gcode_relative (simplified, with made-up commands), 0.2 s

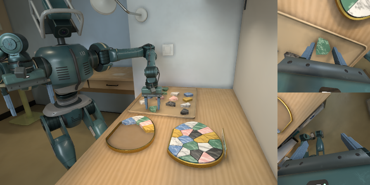R 341 -257 229, 0 0 -100, 0 -100 0, 110. L 396 297 26, -1 1 -100, -84 -54 1, 59. Base. Camera 980 -355 444, -68 64 -35, 70 71 -7

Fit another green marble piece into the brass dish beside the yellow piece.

T2 G91 G1 X0.0 Y0.0 Z0.0 A0.0 B0.0 C0.0 S55.1
